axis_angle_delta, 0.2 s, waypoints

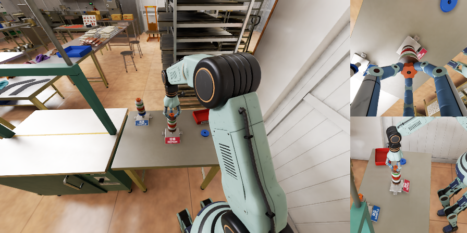R 539 20 199, -1 0 -100, -98 19 1, 26, tips 0 -20 146, 18 10 147, -19 11 147. Base. Camera 49 182 718, 65 -24 -72, -35 -94 0

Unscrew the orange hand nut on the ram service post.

position: 0.0 0.1 0.3; rotation: 0.34 -0.31 -0.89 0.1; gripper: 3.2; thumb: 0.0 -0.4 0.0; index: 0.4 0.2 0.0; middle: -0.3 0.2 0.0
base: 0.0 0.0 0.0
